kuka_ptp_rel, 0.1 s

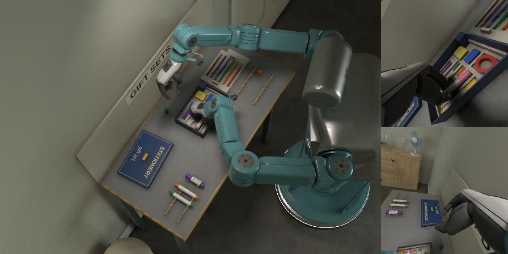R joints 109 5 -42 49 70 -87 15, 672 -17 278, -16 30 -94, 87 50 1, 12, tips 15 28 124, 15 66 126, 6 44 74. L joints 113 9 -106 89 66 -63 59, 582 -32 27, -1 16 -99, -88 47 9, 10, tips 15 -35 124, 24 -59 125, 6 -59 126. Torso joints 164. Base. Camera 454 780 1799, 9 -40 -91, -100 -7 -7

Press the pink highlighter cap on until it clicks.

R: PTP_REL {A1 0.00, A2 0.00, A3 0.01, A4 -0.05, A5 0.00, A6 0.01, A7 -0.04}
R: GRIP(13.1)
L: PTP_REL {A1 -0.06, A2 -0.15, A3 0.03, A4 -0.35, A5 0.09, A6 0.05, A7 -0.21}
L: GRIP(0.0)
L: SET_thumb({thumb_x -1.0, thumb_y 9.0, thumb_z 2.0})
L: SET_index({index_x 0.0, index_y -2.0, index_z 1.0})
L: SET_middle({middle_x 0.0, middle_y -3.0, middle_z 2.0})
